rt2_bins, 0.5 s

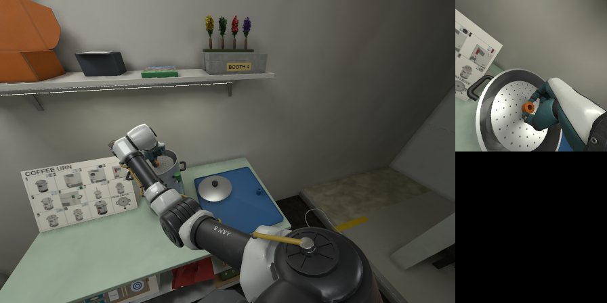R 679 -230 292, 1 0 -100, 88 -47 1, 11, tips 16 28 124, 15 63 125, 7 45 63, -10 43 56, -22 42 51. Base. Head -46 35. Camera 62 -66 747, 56 -59 -58, -72 -69 1

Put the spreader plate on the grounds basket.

0 128 128 117 128 128 128 255 128 128 128 128 128 128 128 128 128 128 128 128 128 128 128 128 128 128 128 128
